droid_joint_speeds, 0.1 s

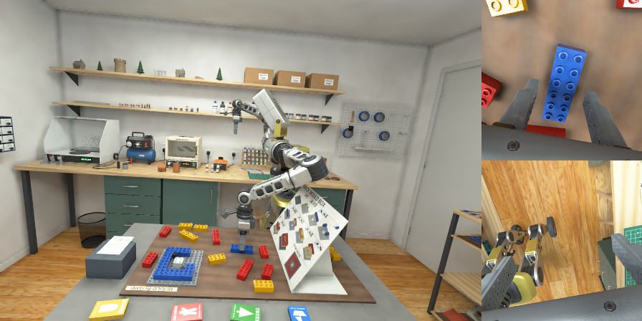R joints 9 127 20 104 -46 105 -156, 297 -358 1283, 0 0 -100, 0 -100 0, 110. L joints 71 98 -102 112 -100 61 12, 274 465 867, 0 0 -100, -9 -100 0, 52. Torso joints 463. Base. Camera 373 1304 1379, -8 -98 -18, -100 7 7

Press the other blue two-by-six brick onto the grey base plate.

[-0.01, 0.00, 0.00, 0.00, 0.00, 0.00, 0.00, 0.00, -0.09, -0.10, -0.08, -0.11, -0.05, -0.17, 0.03, 0.52, 0.000, 0.000, 0.000, 0.00]
